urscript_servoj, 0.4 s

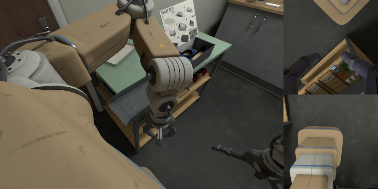R joints 98 4 -111 93 -70 6 -92, 368 -96 874, 0 -2 -100, 0 -100 2, 126, tips 0 -102 126, 0 101 129. L joints 97 22 -107 138 -75 -12 158, 255 172 884, 6 -6 -100, -70 71 -8, 36, tips 0 27 146, 0 -26 146. Torso joints 507. Base. Head 49 50. Camera 71 60 1372, 42 49 -77, 76 -65 0
servoj([1.7147, 0.0782, -1.9325, 1.6221, -1.2271, 0.1002, -1.5992]) # right
rq_move(0) # right
set_thumb([0.000, -0.102, 0.126]) # right
set_index([0.000, 0.101, 0.129]) # right
servoj([1.6894, 0.3923, -1.8625, 2.4049, -1.3052, -0.2009, 2.7648]) # left
rq_move(183) # left
set_thumb([0.000, 0.027, 0.146]) # left
set_index([0.000, -0.026, 0.146]) # left
set_torso([0.507])
set_base([0.000, 0.000, 0.0000])
set_head([0.8626, 0.8713])

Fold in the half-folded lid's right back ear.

servoj([1.7143, 0.0776, -1.9333, 1.6191, -1.2266, 0.1015, -1.6015]) # right
set_index([0.000, 0.102, 0.128]) # right
servoj([1.6890, 0.3931, -1.8624, 2.4026, -1.3047, -0.2000, 2.7620]) # left
set_base([0.019, -0.014, 0.0856])
